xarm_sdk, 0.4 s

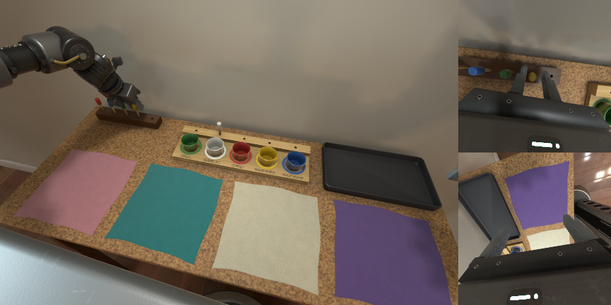R 400 -330 1093, 0 0 -100, -100 -1 0, 110. L 640 514 934, 42 -2 -91, -4 -100 0, 31. Base. Head 16 51. Camera 124 21 1444, 61 17 -78, 27 -96 0
right.set_servo_cartesian([400.3, -330.1, 1093.1, -179.8, -0.2, -89.6])
right.set_gripper_position(850)
left.set_servo_cartesian([640.5, 514.0, 933.6, 179.9, -24.8, -2.4])
left.set_gripper_position(241)
base.move(0.0, 0.0, 0.0)
head.move(15.7, 50.9)

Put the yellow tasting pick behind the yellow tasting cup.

right.set_servo_cartesian([400.1, -330.1, 1093.0, -179.8, -0.3, -89.6])
left.set_servo_cartesian([640.7, 514.0, 921.7, 179.9, -25.0, -2.4])
